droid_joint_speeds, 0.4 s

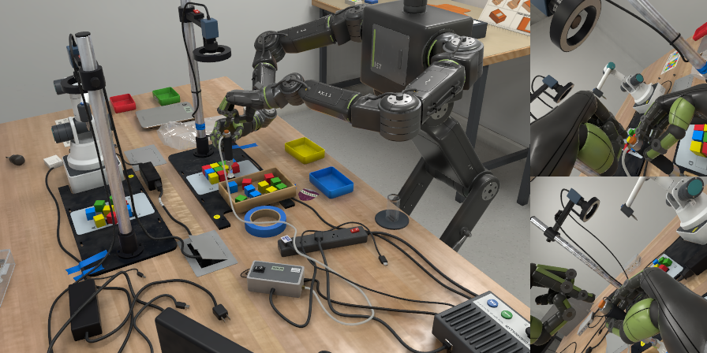R joints 69 43 -104 98 126 43 38, 590 -72 176, 44 90 0, 90 -44 5, 18, tips 15 28 125, 21 61 126, 5 60 126, -12 59 122, -28 57 109. L joints 82 26 -87 98 29 -37 49, 589 -60 226, 49 -25 -83, -54 66 -52, 0, tips 21 -44 80, 18 -45 124, 6 -44 74, -10 -40 66, -22 -39 60. Torso joints 428. Base. Camera 1064 1195 846, -36 -78 -51, -89 44 -5

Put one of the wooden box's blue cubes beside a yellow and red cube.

[-0.09, -0.07, -0.06, -0.14, -0.16, 0.05, 0.14, 0.97, 0.000, 0.000, 0.000, 0.000, 0.000, 0.000, 0.000, 0.000, 0.000, 0.000, 0.000, 0.000, 0.000, 0.000, 0.000, -0.17, 0.00, 0.02, -0.03, -0.18, 0.08, 0.03, 1.00, 0.000, 0.000, 0.000, 0.000, 0.000, 0.000, 0.000, 0.000, 0.000, 0.000, 0.000, 0.000, 0.000, 0.000, 0.000, 0.001, 0.000, 0.000, 0.000]
